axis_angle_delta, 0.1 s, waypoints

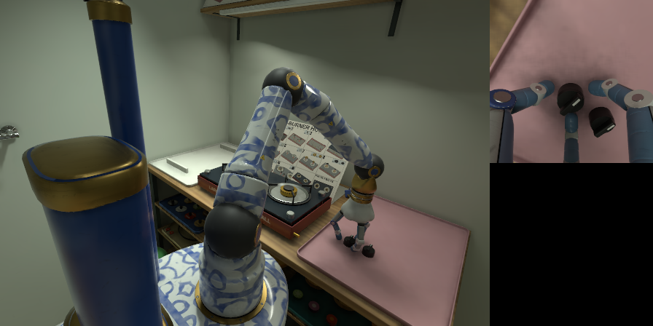R 471 -103 21, 1 0 -100, 20 -98 0, 48, tips 0 -32 147, 27 16 146, -27 16 147. Base. Camera -220 -291 527, 67 64 -38, 70 -71 4

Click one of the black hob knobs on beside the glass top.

position: 0.0 0.0 0.0; rotation: -0.70 0.00 0.71 0.8; gripper: 2.3; thumb: 0.0 1.4 0.0; index: -1.1 -0.7 0.0; middle: 1.1 -0.7 0.0
base: 0.0 0.0 0.0
